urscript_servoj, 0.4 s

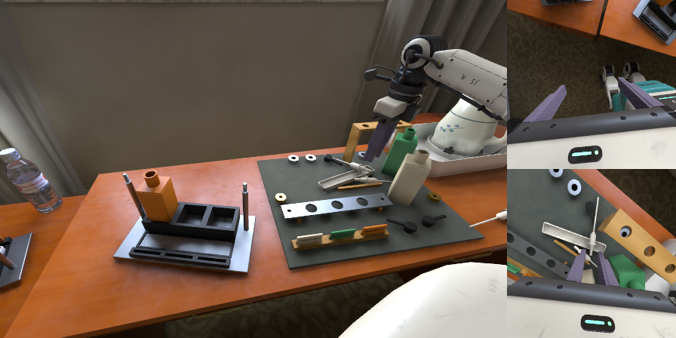R joints 136 88 -123 80 -90 98 -12, 381 -614 91, 7 0 -100, 5 -100 0, 28. L joints 6 137 33 100 -32 109 -147, 281 301 366, 0 0 -100, 0 -100 0, 128. Torso joints 209. Base. Head -34 37. Camera 142 -49 432, 66 -44 -61, -56 -83 0
servoj([2.3688, 1.5416, -2.1501, 1.3957, -1.5725, 1.7186, -0.2040]) # right
rq_move(200) # right
servoj([0.1092, 2.3983, 0.5802, 1.7382, -0.5611, 1.9059, -2.5671]) # left
rq_move(0) # left
set_torso([0.209])
set_base([0.000, 0.000, 0.0000])
set_head([-0.5932, 0.6520])

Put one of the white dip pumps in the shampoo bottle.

servoj([2.3555, 1.5624, -2.1522, 1.4146, -1.5788, 1.6892, -0.2036]) # right
servoj([0.1089, 2.3997, 0.5809, 1.7379, -0.5604, 1.9060, -2.5668]) # left
set_base([0.000, 0.000, -0.0001])
set_head([-0.5916, 0.6516])
